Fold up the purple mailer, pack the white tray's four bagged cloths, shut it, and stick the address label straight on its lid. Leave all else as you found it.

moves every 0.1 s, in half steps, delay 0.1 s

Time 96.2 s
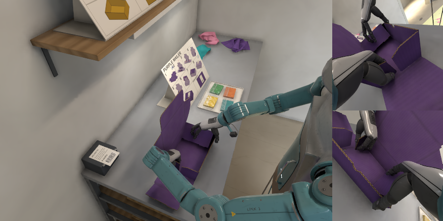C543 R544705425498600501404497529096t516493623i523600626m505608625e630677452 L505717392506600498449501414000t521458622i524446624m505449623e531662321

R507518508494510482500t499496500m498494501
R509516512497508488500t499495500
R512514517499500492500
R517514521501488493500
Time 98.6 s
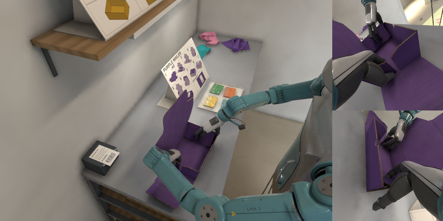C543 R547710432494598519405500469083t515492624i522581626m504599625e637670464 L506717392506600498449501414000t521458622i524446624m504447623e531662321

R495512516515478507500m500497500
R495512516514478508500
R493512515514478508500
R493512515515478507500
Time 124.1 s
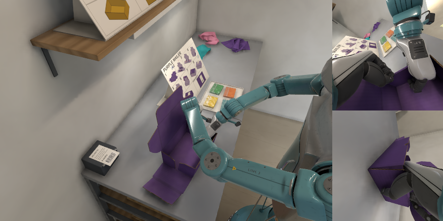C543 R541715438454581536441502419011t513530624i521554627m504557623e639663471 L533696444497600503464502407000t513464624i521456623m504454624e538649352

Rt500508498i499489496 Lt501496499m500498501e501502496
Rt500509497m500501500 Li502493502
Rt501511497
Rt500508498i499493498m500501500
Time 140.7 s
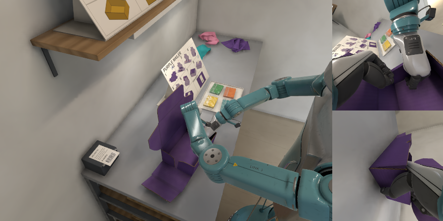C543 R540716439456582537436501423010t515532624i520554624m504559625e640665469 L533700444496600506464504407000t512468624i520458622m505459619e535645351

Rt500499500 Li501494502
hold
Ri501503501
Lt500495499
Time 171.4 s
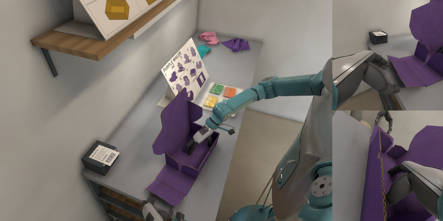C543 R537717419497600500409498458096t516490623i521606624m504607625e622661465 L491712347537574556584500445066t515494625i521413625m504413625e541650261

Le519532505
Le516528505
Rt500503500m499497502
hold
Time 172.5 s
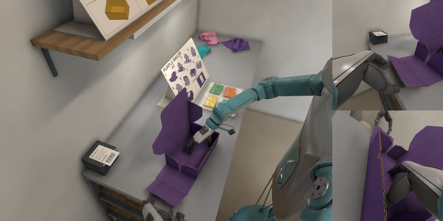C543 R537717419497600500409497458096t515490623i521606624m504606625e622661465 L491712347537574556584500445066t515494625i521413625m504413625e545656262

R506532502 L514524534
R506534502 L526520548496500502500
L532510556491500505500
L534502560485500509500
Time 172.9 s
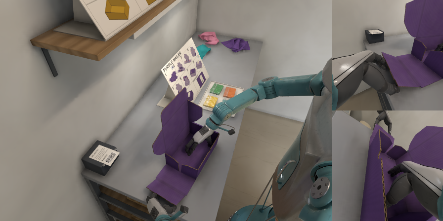C543 R536717419497600500409497458096t515489622i521606624m504605625e622662465 L497716356535577554584500445066t515494625i521413625m504413625e544658265

Rm500498501 L531496558483500512500
Rt501505501 L518476542486506514500
L503456528493512515500i501500500
L503444525495520519500
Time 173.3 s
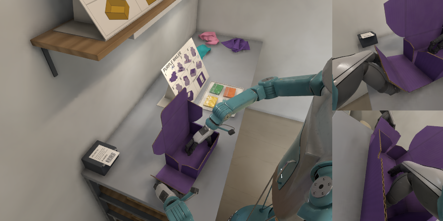C543 R536718419497600500409497458096t515489622i521606624m504606625e622662465 L501713364529584545582502443066t515494625i520414625m504413625e542657267

Rm500499502 L509444530493526522500i501498500
L513450536490530523500
L516460538491530521500i501497500
L515470540491532521500
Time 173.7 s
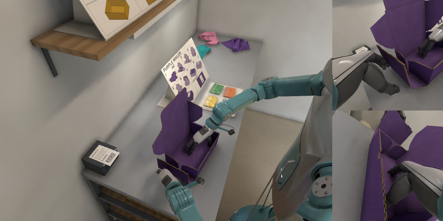C543 R536718419497600500409497458096t515489622i521606624m504606625e621661465 L504700371522591535567512427065t515494625i521414625m504413625e537654270

L513478538490532520500i502497500
L512484537488532519500i502497500
Rm500499503 L512488537489532517500
L510492536489534517500
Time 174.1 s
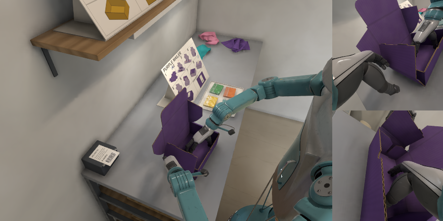C543 R536718419497600500409497458096t515489622i521606624m504606625e622661465 L507696377515596524548514414066t515494625i522413625m504413625e534654275

L510496536489534517500i500498500
L508498535489534514500
L507502533489534514500
Rm500500501 L510506536490534513500
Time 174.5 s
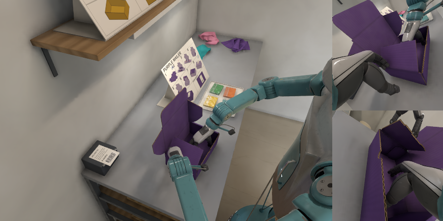C543 R536717419496600500409497458096t515489622i521606624m504605626e622662465 L509695384508599514524512404065t515494625i521414625m504413625e529654284

L510512536492534514500
L518518532492534517500i501496500
Rm500501501 L525522527494534518500
L521526522494534518500i500499500
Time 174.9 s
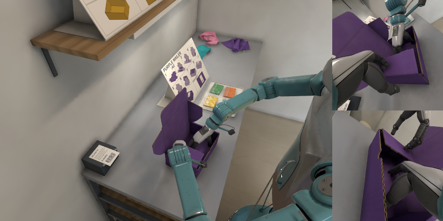C543 R536717419497600500409497458096t515489622i521606624m504606626e622662465 L512696391498600508497508400067t515494625i522411625m504413625e527654293

L508526519496532518500i500502500m500499501
L499518512497520510500i499502500
L496510505m500499501
hold
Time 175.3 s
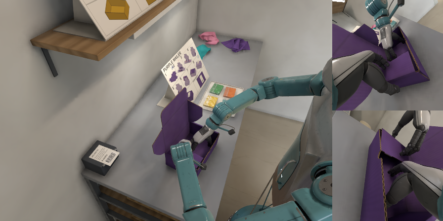C543 R537717419497600500409497458096t515489622i521606624m504606625e622662465 L514700394489599507478504403066t515494625i521412625m504413625e526655298

Li500501500
hold
Rm500501501
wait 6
Rm500502501
hold
hold
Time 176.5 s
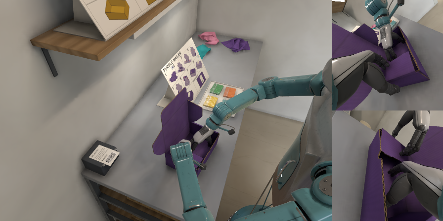C543 R537717419497600500409497458096t515489622i521606624m504606625e622662465 L514700394489599507478504402066t515494625i521413625m504412626e526655298

Rt501504501 Lm500501500
hold
Rm499502501
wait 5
Rm500502501
hold
hold
Lm500500499
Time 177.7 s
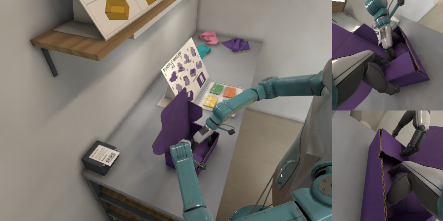C543 R537717419497600500409497458096t515489622i521606624m504606625e622661465 L514700394489599507478504402066t515494625i521413625m504413625e526655298

hold
hold
hold
Lm500500501
hold
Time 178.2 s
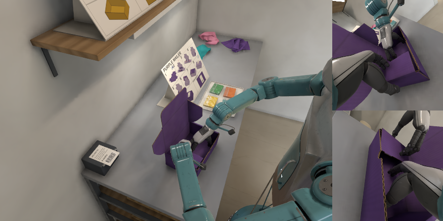C543 R537717419497600500409497458096t515489622i521606624m504606625e622661465 L514700394489599507478504402066t515494625i521413625m504413624e526655298

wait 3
Rm500503501
hold
hold
Lm501500501
hold
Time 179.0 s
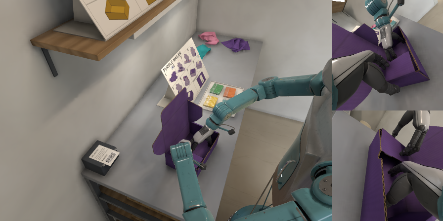C543 R537717419497600500409497458096t515489622i521606624m504606625e622661465 L514700394489599507478504402066t515494625i521413625m504413625e526655298

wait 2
L497504500
Lm500501500
Rm499503501
Lm499501499
hold
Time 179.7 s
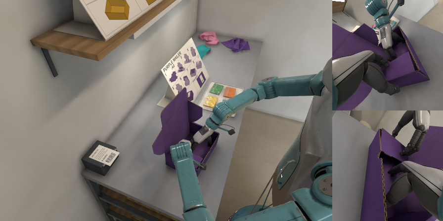C543 R537717419497600500409497458096t515489622i521606624m504606625e622661465 L514700393489599507478504402066t515494625i521413625m505413626e526655298

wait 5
Lm501499500
Rm500503501
hold
Lm500500501
hold
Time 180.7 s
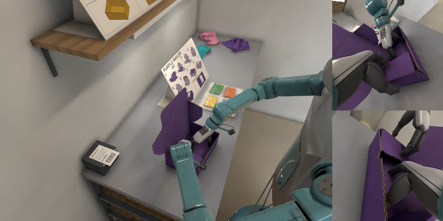C543 R537717419497600500409497458096t515489622i521606624m504606625e622661465 L514700393489599507478504402066t515494625i521413625m504412625e526655298

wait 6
Rt502504501m500504501
hold
hold
L498510503503508512500t500499500i500502500m500502500
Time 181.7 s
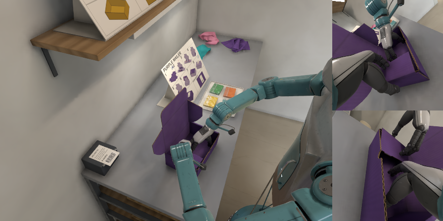C543 R537717419497600500409497458096t516489622i521606624m504606625e622661465 L514700393489599507478504402066t515494625i521413625m504413626e526655298

L498518503506514528500t500493500i500508500m500508500
Rm499504500 L498522503507516533500t500489500i500512500m500512500
Rt501504501 L498520506507516533500t500489500i500512500m500512500
L498520506507516533500t500490500i500512500m500512500
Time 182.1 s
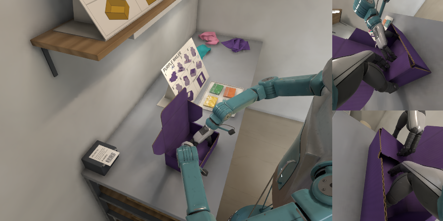C543 R537717419497600500409497458096t516490622i521606624m504606625e622661465 L514702394471595513468504405050t515486625i521421625m504422626e527656296

L498520503508518532500t500503500i500499500m500513500
L496522502508518532500m500513500
L496524502506516531500t500496499i500504499m500501499
L494524498504508521500t500491499i500509499m500498499
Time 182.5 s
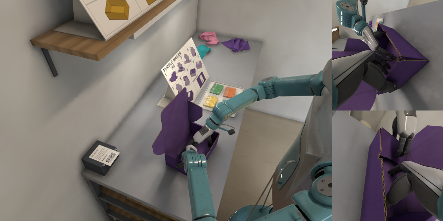C543 R537718419497600500409498458096t515490623i521606624m504607625e621661465 L513706395452584524456500410043t515487625i521423626m504436626e530659293

L492524494
Rm500503501 L492520497500500500500t501493499i500506499m500501499
L494516498t501494499i500506499m500503499
L494512498t501494500
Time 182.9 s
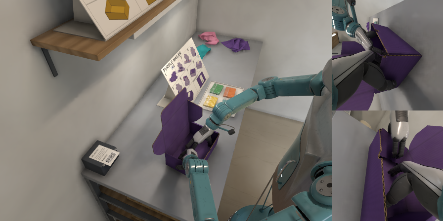C543 R537718419497600500409498458096t515490623i521606624m504607625e621661465 L512709394447581526454498411030t515478624i521432625m504433624e531661291

L494512498t500494499i500505500m500503500
Rm499503502 L492514497t500493499i500506499m500503500
L492514497t501492499i500507499m500504500
L492514497t501491499i500508499
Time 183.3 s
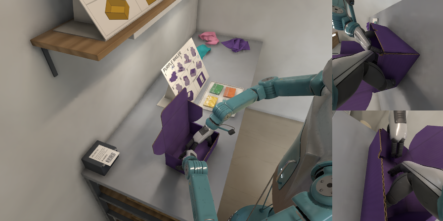C543 R537717419497600500409497458096t515490623i521606624m504607625e621661465 L512711394447580527454499411024t514475623i521435625m504437624e531661291

L492514494t502490498i500508498m500504499
L492514494t502489498i500509498m500505499
L491514495t503488497i500510497m500506498
Rm500503500 L489516491t503488497i500510497m500506498
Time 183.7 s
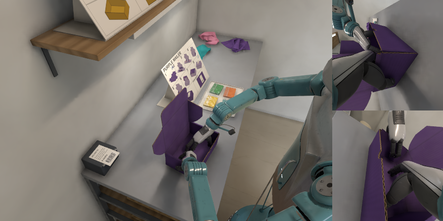C543 R537717419497600500409497458096t515490623i521606624m504606626e622661465 L511711393447580527454499411018t514471623i521438624m504439624e532661290

L489518489t503488497i500510497m500506498
L490518490t503488497i499510497m500507498
L492516494t503489497i499511497m501508498
Lt503489497i499511497m501508498
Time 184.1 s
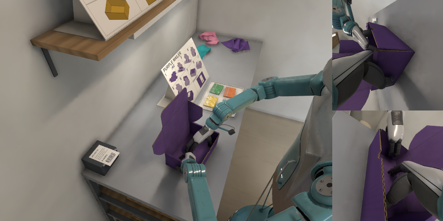C543 R537717419497600500409497458096t515490623i521606624m504607625e622661465 L510712392447580527453499412010t514466622i521441624m504441624e532661289

L494514495t503488496i500511496m501509497
Lt504486496i500511496m500509497
Lt504485496i500512496m500509497
Lt504485495i499512496m500509496
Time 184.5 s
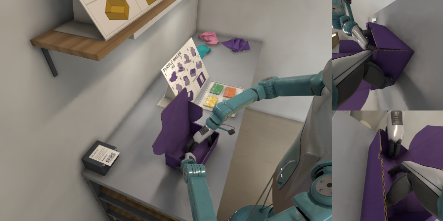C543 R537718419497600500409498458096t515490623i521606624m504607625e621661465 L510713392447580527453499411006t514465622i521444624m504443624e532661289

Lt504484495m500509496
Lt504483494i499512495m500510496
hold
Rt502503500
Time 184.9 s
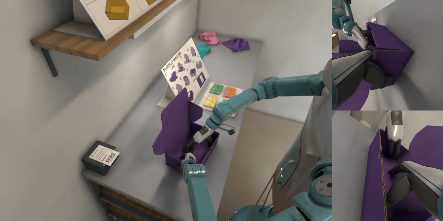C543 R537718419497600500409498458096t515490623i521606624m504607625e621661465 L510713392447580527453499411005t514464622i521445624m503444624e532661289

Lt505484494
Lt505486495i499510496
Rt502503501 Lm501509496
Rm499501501 Lt505487496
Li499509496
Lt505488496
hold
Lt505489496
hold
Rm500502502
hold
Lt505487496m501509495
hold
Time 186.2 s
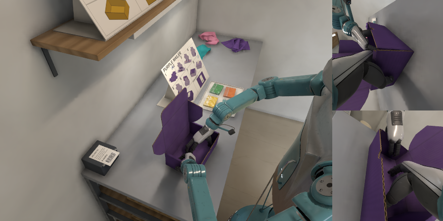C543 R537717419497600500409497458096t516490622i521606624m504607626e622661465 L510713392447580527453499412005t514465622i520445624m503444624e532661289

hold
hold
hold
hold
Rm499502500
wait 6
Lt505486496i500509496m502510495
Rt503503500
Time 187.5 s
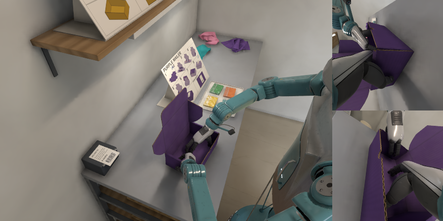C543 R537718419497600500409498458096t516490622i521606624m504607625e621661465 L510713392447580527453499412005t514465622i520445624m503444624e532661289

hold
Rm500501502
Rt503503501
hold
hold
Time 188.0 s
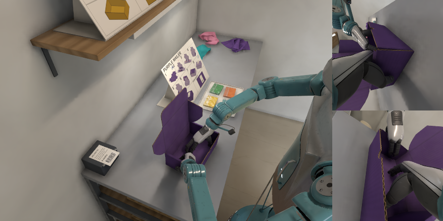C543 R537718419497600500409497458096t516489622i521606624m504606625e622661465 L510713392447580527454499411004t515464622i521446624m505444624e532661289

hold
Rm499501501 Lt505487496
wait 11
Lt505488496i499508497m499511494
hold
hold
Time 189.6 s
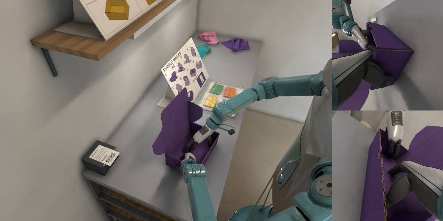C543 R537717419497600500409497458096t516489622i521606624m504606625e622661465 L510713392447580527453499411004t515464623i521446624m504445624e532661289

hold
hold
Rm499501501
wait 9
Lt505489496i500507497m502510494
hold
R504526501502502491500t500514504i500496502m500496501 L495514496
R500510503502502494500t499513502i500495501m500495500 L497520495t505487496i500508497m500511494
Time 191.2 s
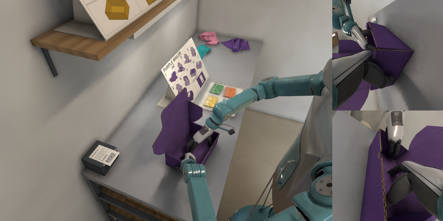C543 R537718419497600500409497458096t516490622i521606624m504607625e621661465 L510713392447580527453499412004t515465622i521446624m505445623e532661289

R496496502502502497500i500495501 L497526495t505485495i499509496
R494484501t500508501i500498500 L496530492
R496470499500500500500t500506500i500501499m500494500 L496534492t503481493i499510496m500505499
R497456500t500505500m500495500 L496536492t503480492i500510496
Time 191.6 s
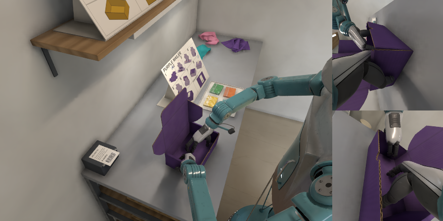C543 R536715419498600502409499458083t515501624i521596627m504602625e621661465 L510714392446580528453499412004t515465623i520447623m504446622e532661289

R495450503500496500500m500495500e490472515 L496534492
R491448505502490501500t500505500m500495500 Lt505481493
R489454507503486500500t500505500i500506498m500495500 L495528493t505483493
R487464507503484500500t500505500i500508498m500495500 Lt505483494i500509496
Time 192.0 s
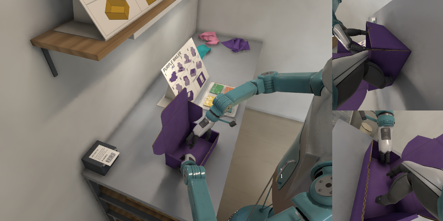C543 R536704420497600502411498454074t515507624i521595627m504595625e619656468 L510715392446580528454499411004t512464622i520447623m504445623e532662289

R485472509503482502500t500504500m500495500 Lt505484494m501505498
R485476509503482502500t500504500m500495500
R485478509504482501500t500504500m500495500 Lt505485495
R485480506503480500500m500495500 Lt505484494
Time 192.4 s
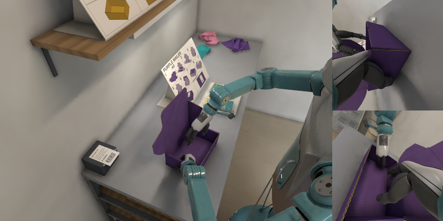C543 R533697421495600504418499443069t515512624i521603625m504589625e617651470 L510715392447580527454499411004t512465622i521447623m505445623e532662289

R482480504502480501500t500503500i500501500m500495500
R480480502503482502500t500503500m500495500
R477482497503482502500m500495500 Lt505483494
R470484486503482500500t500502500m500495500
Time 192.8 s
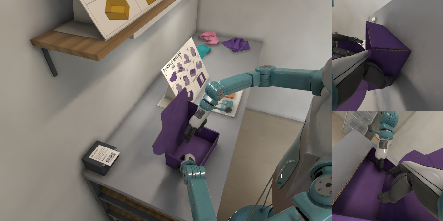C543 R530693422493600506427499431063t515515624i521603625m504583625e613647469 L510715392447580527454499411004t512465622i521447623m505445623e532662289

R465486477501482498500t500502500m500495500
R462492467500486497500m500495500
R461498462500488497500t500502500m500495500
R461500459500490497500t500502500m500495500
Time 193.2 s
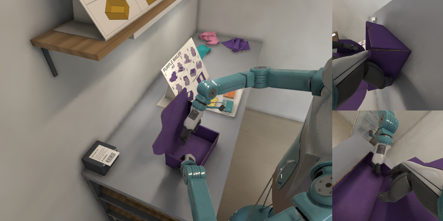C543 R523690416494600506436500423058t515517624i521603625m504576625e605645464 L510715392447580527454499411004t512465622i521447623m505445623e532662289

R460498461501492498500m500495500
R460498461500492500500t500502500m500495500
R461502459498492499500t500502500m500495500
R464506464500494497500t500502500m500495500
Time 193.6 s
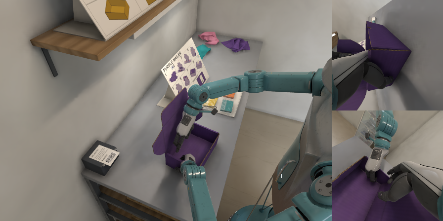C543 R515689408494600505442501419053t515519624i521603625m504570625e596644454 L510715392447580527454499411004t512465622i521447623m505445623e532662289

R469508468501496498500t500502500m500495500
R473510473t500502500m500495500
R477514477499502502500t500502500m500495500
R479516481499504502500t500502500m500495500
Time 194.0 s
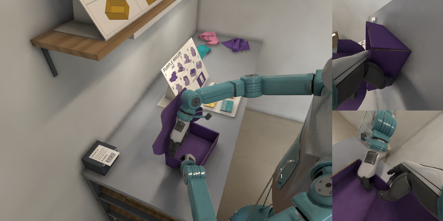C543 R509691401495600505444502417047t516521624i521603625m505564625e589642445 L510715392447580527454499411004t512465622i521447623m505445623e532662289

R482518484500504500500t500503500m500495500e489496479
R484518482500504500500m500495500e488492480
R486514486t500503500m500495500e491494483
R491510493t500503500m500495500
